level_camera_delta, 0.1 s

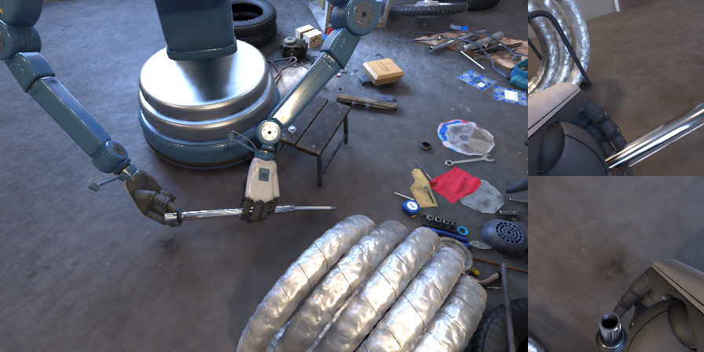R -317 885 580, 89 10 -44, -12 99 -2, 37, tips 21 26 176, 22 107 178, 9 62 105, -14 57 94, -30 56 84. L -92 908 610, -34 93 -11, -12 7 99, 23, tips 21 -43 176, 29 -88 178, 5 -87 178, -18 -86 172, -39 -85 155. Camera 1002, -2 77 64, 100 3 0

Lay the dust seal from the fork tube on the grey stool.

R507500502500500500501t500500500i500500500m500500500r500500499l500500500 L500497500500500500485t502474492i500515495m501507497r500502499l500500500
